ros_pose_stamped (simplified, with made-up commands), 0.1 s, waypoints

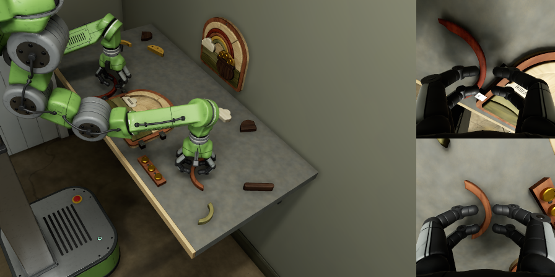R 411 -420 37, -1 1 -100, -78 62 1, 21, tips 18 -18 131, 18 19 131, -18 18 130, -18 -18 131. L 385 97 38, -1 0 -100, 63 -77 -1, 20, tips 18 18 131, 18 -18 131, -18 -18 130, -18 18 131. Base. Camera -87 -1004 984, 47 51 -72, 80 -59 10
right_pose: {position: {x: 0.4111, y: -0.4201, z: 0.0368}, orientation: {x: 0.434, y: -0.901, z: -0.004, w: 0.003}}
right_gripper: {position: 0.0208}
right_thumb: {thumb_x: 0.0182, thumb_y: -0.0183, thumb_z: 0.1307}
right_index: {index_x: 0.0184, index_y: 0.0185, index_z: 0.1306}
right_middle: {middle_x: -0.0184, middle_y: 0.0185, middle_z: 0.1302}
right_ring: {ring_x: -0.0184, ring_y: -0.0182, ring_z: 0.1305}
left_pose: {position: {x: 0.3853, y: 0.0975, z: 0.0385}, orientation: {x: -0.942, y: -0.336, z: 0.003, w: 0.002}}
left_gripper: {position: 0.0202}
left_thumb: {thumb_x: 0.0181, thumb_y: 0.0181, thumb_z: 0.1307}
left_index: {index_x: 0.0184, index_y: -0.0181, index_z: 0.1306}
left_middle: {middle_x: -0.0184, middle_y: -0.0183, middle_z: 0.1305}
left_ring: {ring_x: -0.0184, ring_y: 0.0179, ring_z: 0.1305}
base: {forward: 0.0000, left: 0.0000, turn_left: 0.000}

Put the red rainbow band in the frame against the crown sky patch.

right_pose: {position: {x: 0.4092, y: -0.4175, z: 0.0389}, orientation: {x: 0.431, y: -0.902, z: 0.001, w: 0.001}}
right_gripper: {position: 0.0209}
right_thumb: {thumb_x: 0.0184, thumb_y: -0.0178, thumb_z: 0.1298}
right_index: {index_x: 0.0184, index_y: 0.0187, index_z: 0.1306}
right_middle: {middle_x: -0.0184, middle_y: 0.0187, middle_z: 0.1304}
right_ring: {ring_x: -0.0184, ring_y: -0.0185, ring_z: 0.1306}
left_pose: {position: {x: 0.3833, y: 0.1000, z: 0.0390}, orientation: {x: -0.942, y: -0.337, z: 0.004, w: -0.002}}
left_gripper: {position: 0.0204}
left_thumb: {thumb_x: 0.0181, thumb_y: 0.0181, thumb_z: 0.1312}
left_index: {index_x: 0.0184, index_y: -0.0183, index_z: 0.1308}
left_middle: {middle_x: -0.0184, middle_y: -0.0186, middle_z: 0.1306}
left_ring: {ring_x: -0.0184, ring_y: 0.0177, ring_z: 0.1308}
